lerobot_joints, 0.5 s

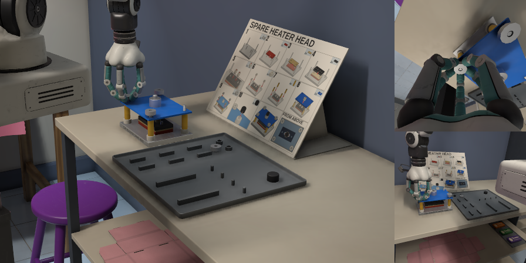R joints -31 44 101 0 35 140, 523 282 94, 0 0 -100, -31 -95 0, 21, tips 0 -18 146, 19 -6 146, 12 15 146, -10 15 146, -18 -5 146. Torso joints 780. Base. Camera -484 -1125 645, 63 69 -36, 74 -67 1
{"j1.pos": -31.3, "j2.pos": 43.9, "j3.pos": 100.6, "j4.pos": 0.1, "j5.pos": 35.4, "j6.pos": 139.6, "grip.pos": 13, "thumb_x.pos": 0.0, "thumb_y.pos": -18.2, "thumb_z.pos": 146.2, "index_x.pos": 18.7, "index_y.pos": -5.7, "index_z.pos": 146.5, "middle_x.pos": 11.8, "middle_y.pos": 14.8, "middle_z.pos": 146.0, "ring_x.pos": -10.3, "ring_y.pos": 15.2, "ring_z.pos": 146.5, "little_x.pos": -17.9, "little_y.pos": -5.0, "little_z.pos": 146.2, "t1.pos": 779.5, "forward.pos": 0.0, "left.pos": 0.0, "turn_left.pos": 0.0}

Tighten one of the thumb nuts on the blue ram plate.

{"j1.pos": -31.3, "j2.pos": 43.6, "j3.pos": 100.8, "j4.pos": 0.1, "j5.pos": 35.5, "j6.pos": 167.6, "grip.pos": 4, "thumb_x.pos": 0.0, "thumb_y.pos": -8.0, "thumb_z.pos": 140.8, "index_x.pos": 3.3, "index_y.pos": -1.5, "index_z.pos": 138.2, "middle_x.pos": 0.8, "middle_y.pos": 4.8, "middle_z.pos": 139.0, "ring_x.pos": -1.4, "ring_y.pos": 2.3, "ring_z.pos": 137.6, "little_x.pos": -2.3, "little_y.pos": -2.8, "little_z.pos": 138.2, "t1.pos": 779.6, "forward.pos": 0.0, "left.pos": 0.1, "turn_left.pos": 0.0}
